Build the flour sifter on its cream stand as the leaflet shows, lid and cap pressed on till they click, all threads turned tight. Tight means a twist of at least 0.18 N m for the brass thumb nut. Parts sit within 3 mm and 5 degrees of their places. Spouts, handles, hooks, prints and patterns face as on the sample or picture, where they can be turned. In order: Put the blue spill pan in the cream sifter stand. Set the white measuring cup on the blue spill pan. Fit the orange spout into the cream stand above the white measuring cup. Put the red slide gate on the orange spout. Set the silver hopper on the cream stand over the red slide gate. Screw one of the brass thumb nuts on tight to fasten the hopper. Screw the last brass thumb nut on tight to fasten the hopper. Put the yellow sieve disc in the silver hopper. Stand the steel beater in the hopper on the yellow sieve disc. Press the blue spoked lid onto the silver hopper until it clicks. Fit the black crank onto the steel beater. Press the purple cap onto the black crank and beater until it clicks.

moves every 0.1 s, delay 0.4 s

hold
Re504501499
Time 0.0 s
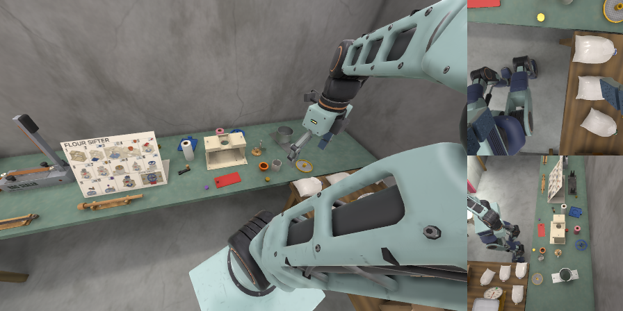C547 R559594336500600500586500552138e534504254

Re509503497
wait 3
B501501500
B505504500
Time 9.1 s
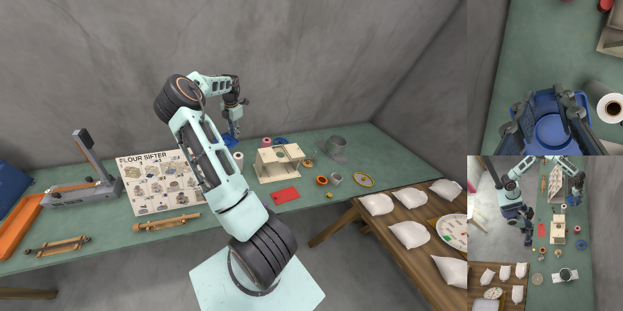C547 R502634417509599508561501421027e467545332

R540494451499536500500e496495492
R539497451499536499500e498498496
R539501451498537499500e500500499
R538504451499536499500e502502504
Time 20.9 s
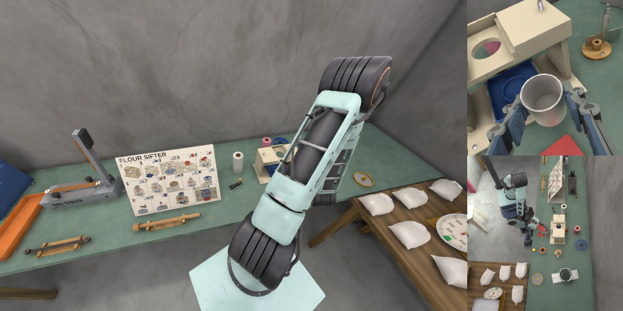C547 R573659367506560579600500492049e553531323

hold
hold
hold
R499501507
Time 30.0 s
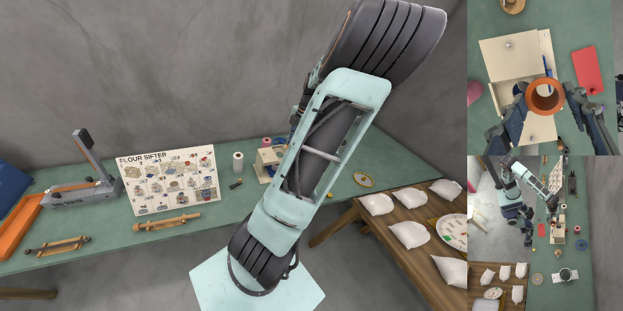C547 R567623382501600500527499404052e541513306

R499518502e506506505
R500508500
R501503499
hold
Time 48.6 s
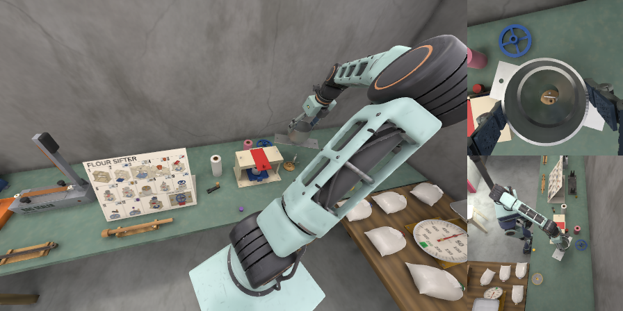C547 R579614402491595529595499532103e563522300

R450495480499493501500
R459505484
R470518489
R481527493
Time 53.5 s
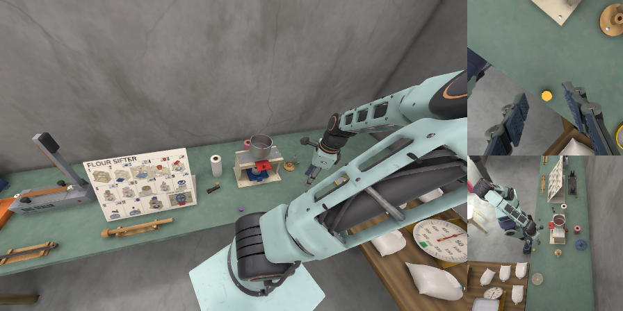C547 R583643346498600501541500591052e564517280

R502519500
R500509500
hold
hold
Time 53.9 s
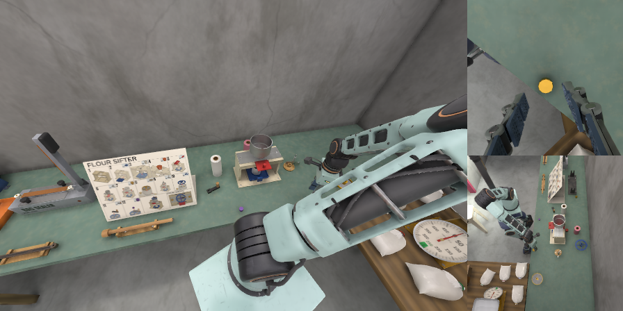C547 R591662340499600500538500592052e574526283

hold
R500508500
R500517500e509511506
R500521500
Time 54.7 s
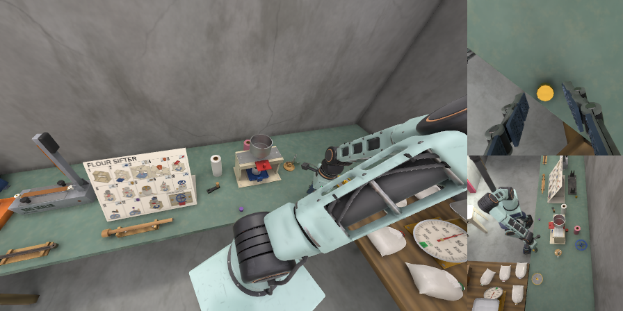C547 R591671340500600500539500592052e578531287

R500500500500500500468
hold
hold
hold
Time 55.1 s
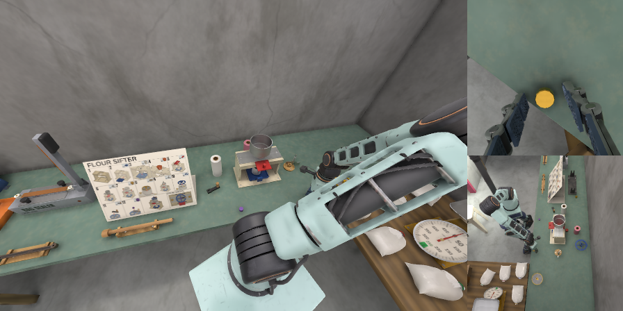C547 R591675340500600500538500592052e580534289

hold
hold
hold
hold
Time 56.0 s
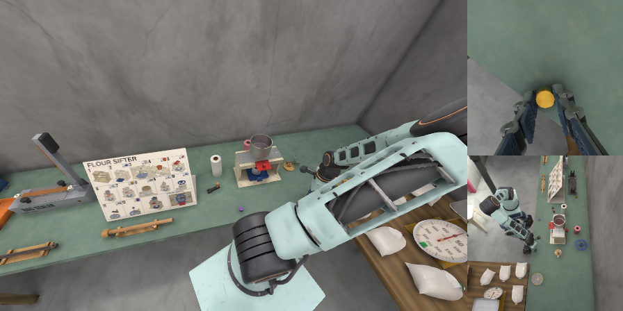C547 R591675340500600500539500592025e580534289

R496468550500468500500
R492469554500465500500e506513517
R486467554500464500500e504512519
R477466548500463500500e499508520
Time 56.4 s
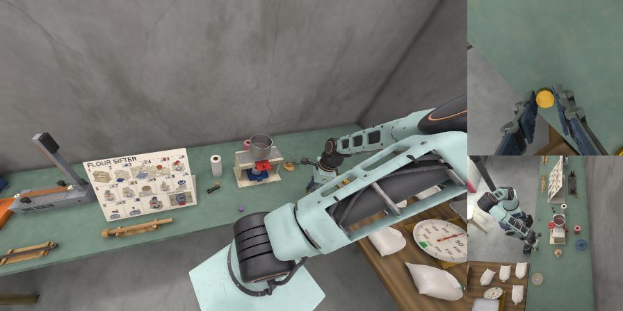C547 R591662347500600500520500598025e577530287

R468465543501462500500
R459467534501463500500
R453468527501465500500
R454472521500468500500
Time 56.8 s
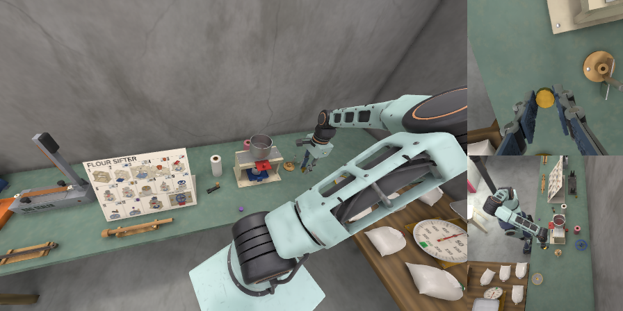C547 R586648370500600500467500594025e579534293

R461477516500473501500
R471487512500480501500
R480498508500487501500e501506509
R488508505500493501500
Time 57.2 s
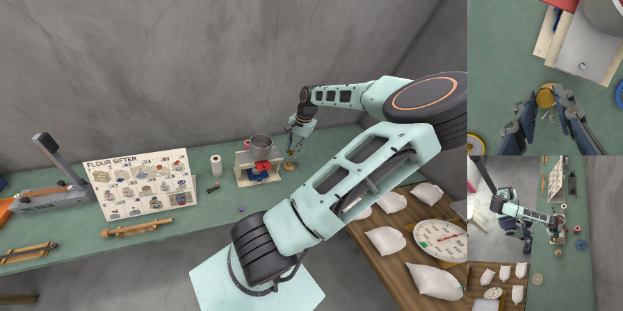C547 R568634384501600500423500564025e575534301

R496512502500497500500
R499509500
R500503500
hold
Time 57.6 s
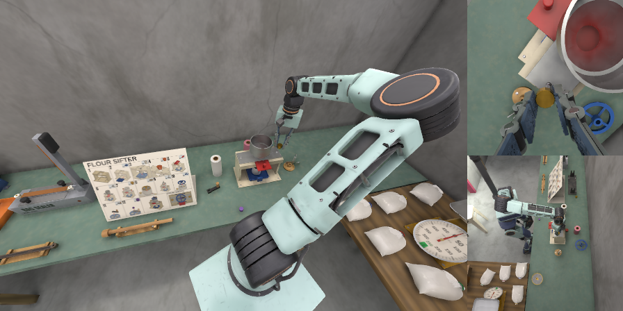C547 R556630389500600500409500541025e572534306

hold
R500502501
R500505501
R500507501
R500507500
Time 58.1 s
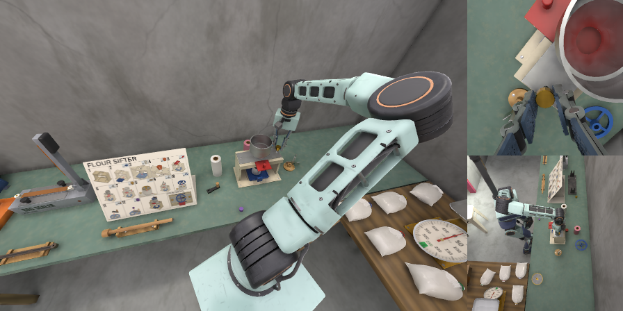C547 R555633389500600500408500539025e573536308

R500506499
R500506499
hold
hold
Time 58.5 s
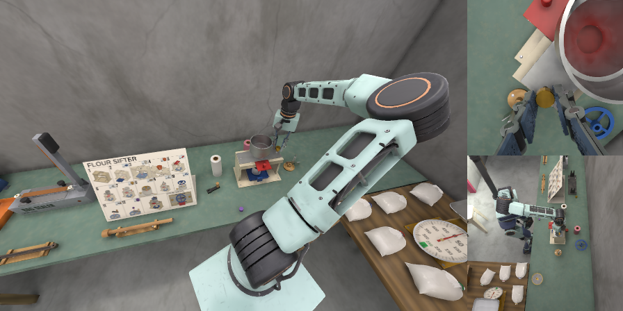C547 R555635390500600500408500539025e573537309

R500501500500500500500
hold
R500500500500503500500
R500500500500522500500
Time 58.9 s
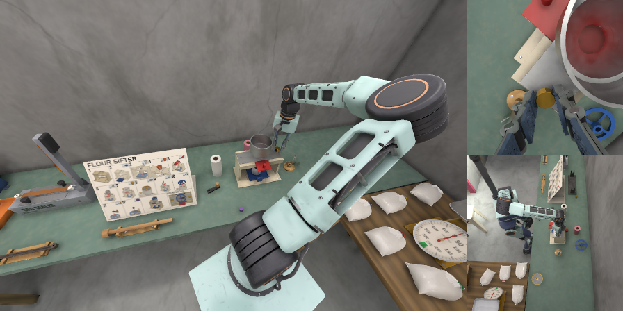C547 R555637390499600500408499539025e574537309

R500500500500542500500
R500500500500551500500e486488503
R500501500499552499500
R500501500499553499500
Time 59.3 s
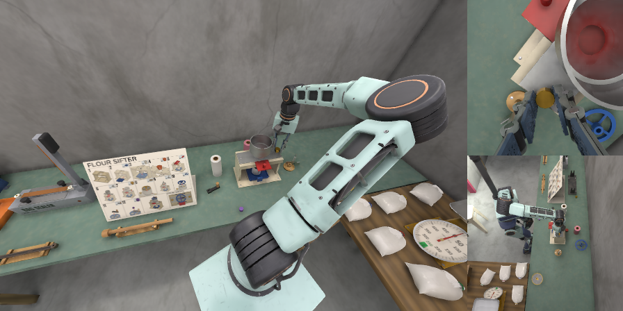C547 R555637390499600500409499541025e574537309

R500501500499554500500
R500501500500552500500e486491504
R500501500499552500500
R500501500499553500500
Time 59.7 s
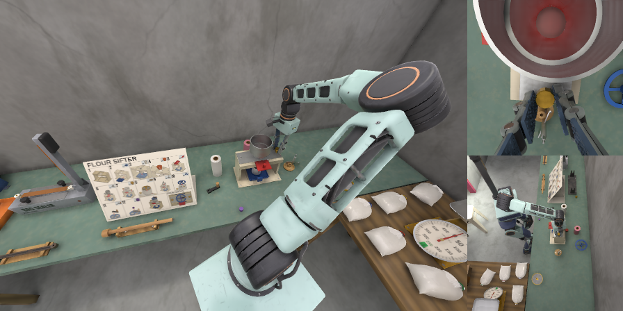C547 R555637390499600500456499590025e568532310

R500501500499553499500
R500501500499553499500e485493505
R500501500499554500500
R500501500500554500500
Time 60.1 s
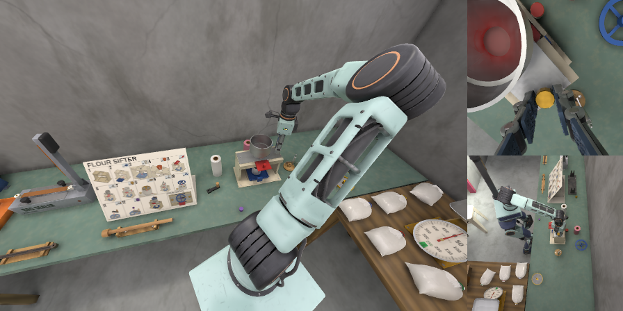C547 R555637390499600500535500594025e561527311

R500501500500553500500
R500501500499553500500
R500501501499553500500e487497505
R500501500499553500500
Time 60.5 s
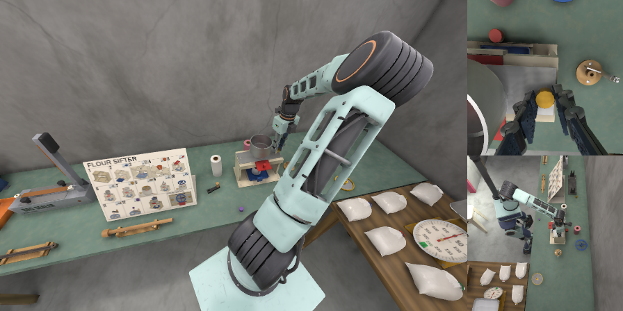C547 R555637390499600500592500540025e554523313

R500501500500553500500
R500501500500553500500
R500501500499553500500
R500501500499553500500e488499505
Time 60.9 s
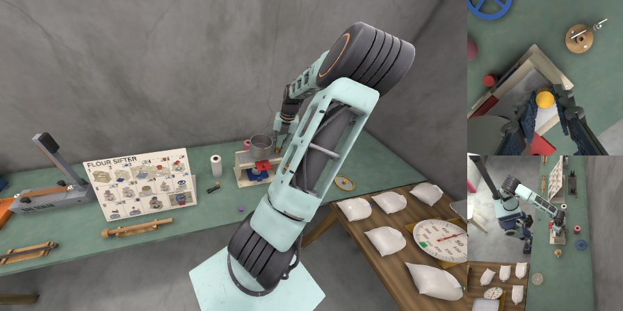C547 R556637390499600500592501462025e547521315

R500501500499553499500
R500501500499554499500
R500501500499554500500
R500501500499552500500e490500505
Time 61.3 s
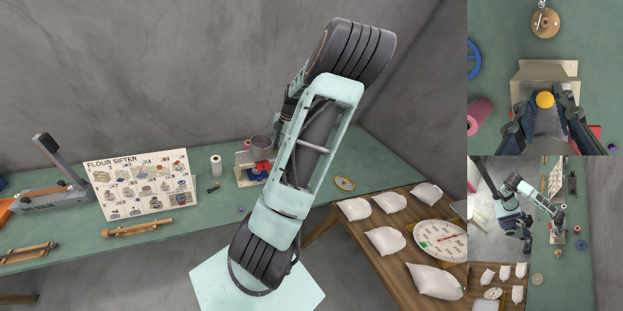C547 R555637390499600500537501407025e540519317

R500501500499553500500
R500501500499554500500
R500501500499553500500
R500501500499553500500
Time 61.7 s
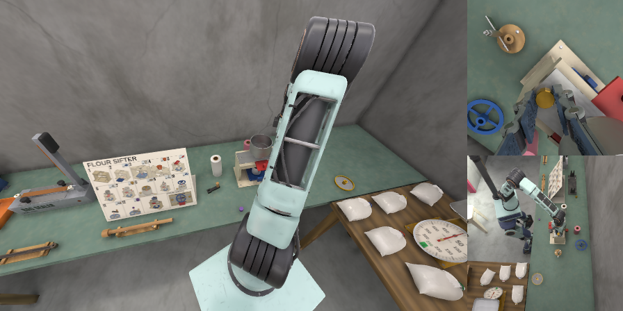C547 R556637390499600501458500409025e534519319

R500501500499545500510e492501504
R500501500500508500506
R500501500500468500500
R500500500500449500500
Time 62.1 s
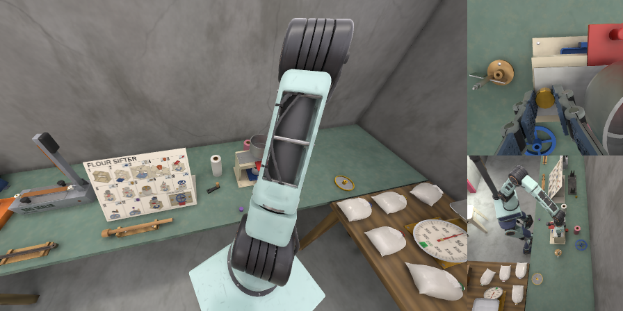C547 R556637390499600501406500467025e529519321

R500500501501445500500
R500500501501444500500
R500500500501445500500e516501494
R500500500500445500500
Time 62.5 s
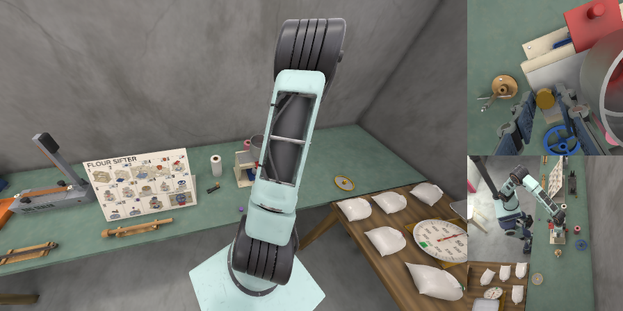C547 R555637390499600500402500481031e528519321

R501500499500445500500
R500500500500446500500
R500500500500445500500e516502495
R500499500501445501500
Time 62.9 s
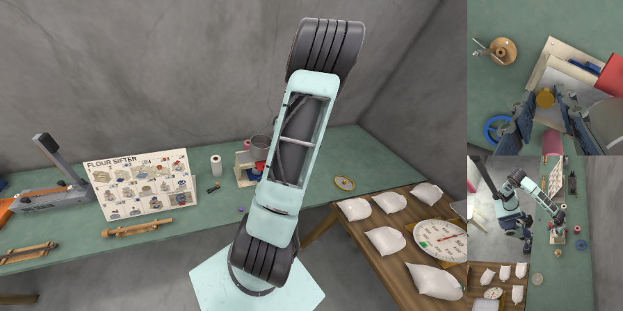C547 R555637390500600501448500415031e534519319

R500500500501445501500
R500500500500445500500
R500500500500446500500
R500500500500446500500e517505495
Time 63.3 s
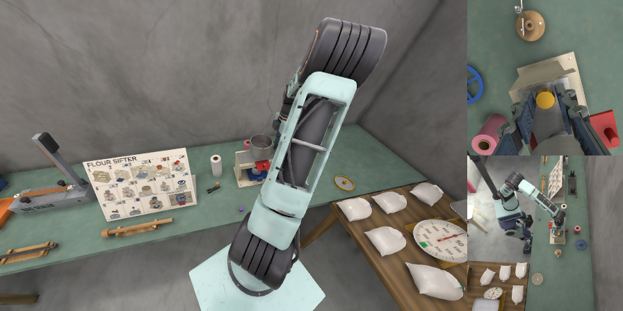C547 R555637390500600500527500404031e540519317

R500500500501445500500
R500500500501445500500
R500500500500444500500
R500500500500445500500e518508496
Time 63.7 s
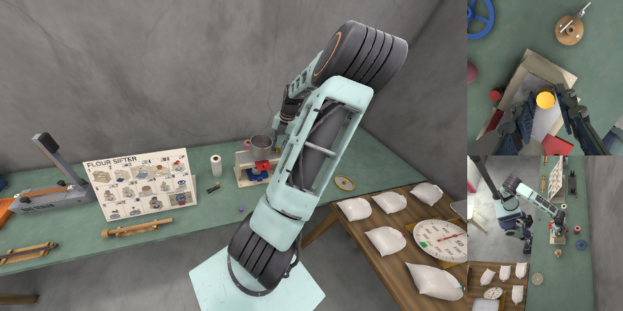C547 R555637390499600500589501454031e546521316

R500501500500446500500
R500500500500446500500
R500500500500445500500
R500500500501445500500e519511495
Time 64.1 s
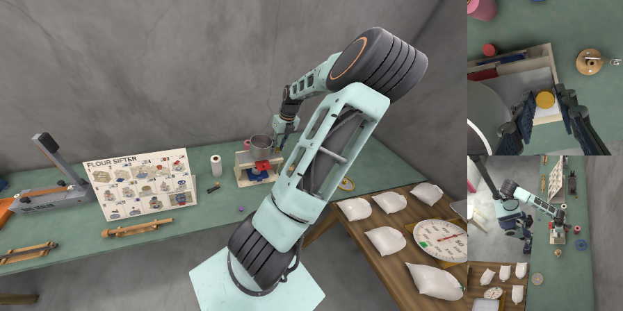C547 R555637390500600500594500535031e553523314

R500500500501452501489
R500500500500490500500
R500500500500532500500
R499500500500552500500
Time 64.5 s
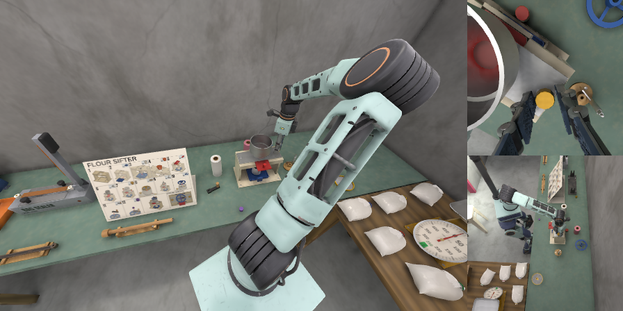C547 R555637390500600500538500592031e560527312

R499500501499555500500e484492505
R499500501499555500500
R499501501500555500500
R499501501500555500500
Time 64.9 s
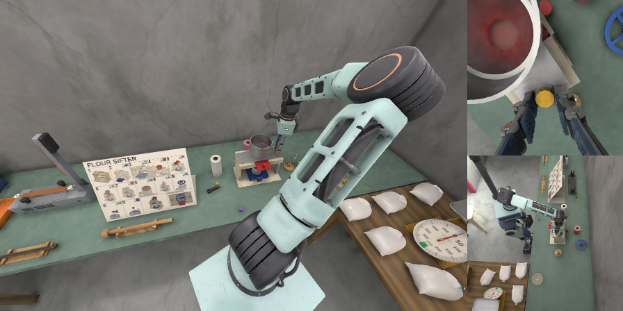C547 R556637390500600500523500597025e562528311

R499501501500555500500e486494505
R499501502500555500500
R500501502500555500500
R500501502499555500500
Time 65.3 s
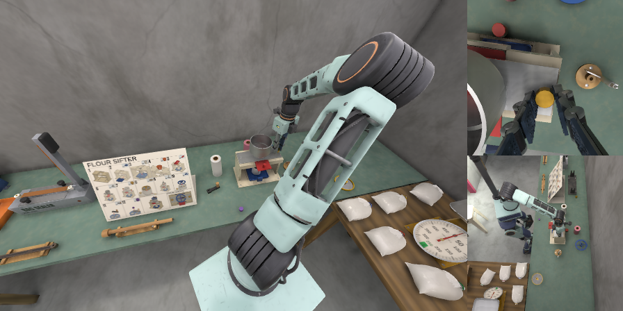C547 R556637389500600500587500549025e554524313

R500501502499555500500
R500501501500555500500e487497503
R500501501500555499500
R501501501500555499500
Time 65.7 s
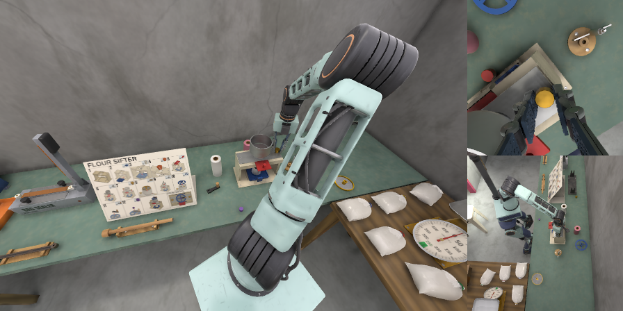C547 R555637390499600500595501470025e548521315

R501501501499556500500
R501501501499555500500
R501501500499554499500e488499504
R501501500499554499500
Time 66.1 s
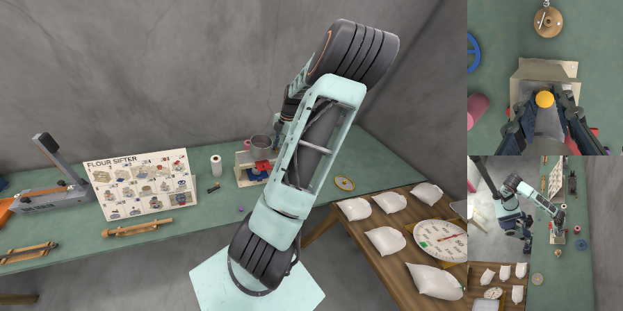C547 R555637390499600500543501410025e541520317

R501501500499555500500
R500501500499555500500
R500501500499556500500
R500501499499555500500e488500505
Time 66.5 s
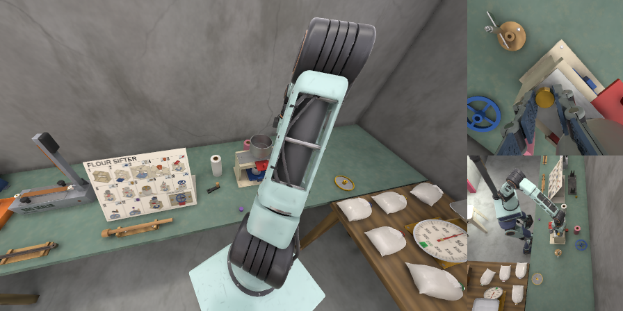C547 R555637390499600500462500407025e535519319

R500501499499551500500
R500501499499532500500
hold
hold
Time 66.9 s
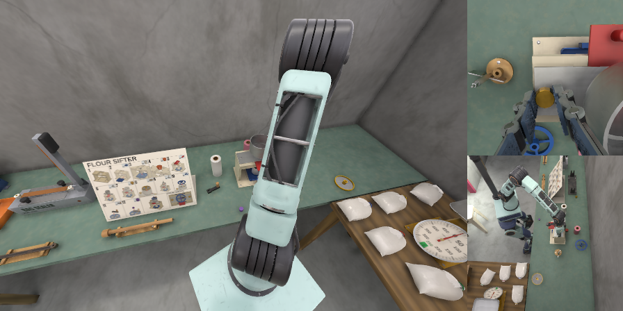C547 R555637390499600501406499465025e529519321

hold
R499501499500477500510
R499501499500454500506
R500500500500444500500e516500495
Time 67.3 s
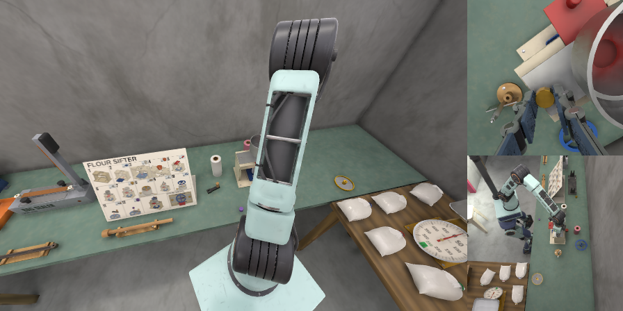C547 R556637390499600501401499514025e526519322

R500499501501445500500
R501499501501445500500
R500500500501445500500
R500500500500445500500
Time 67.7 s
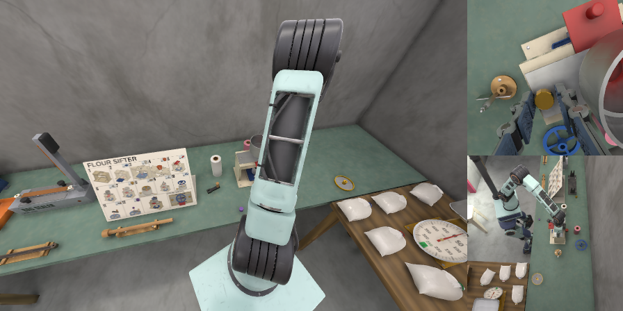C547 R555638389499600500402499480031e528519322

R500500500500445500500e516502495
R500500500501445500500
R501500500501446500500
R500500500500445500500
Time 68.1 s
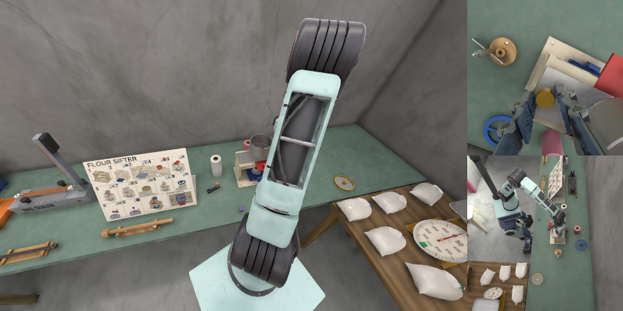C547 R555638390499600500448500415031e534519319

R500500500500445500500e516504496
R500500500500445501500
R500500500500446501500
R500500500501445500500
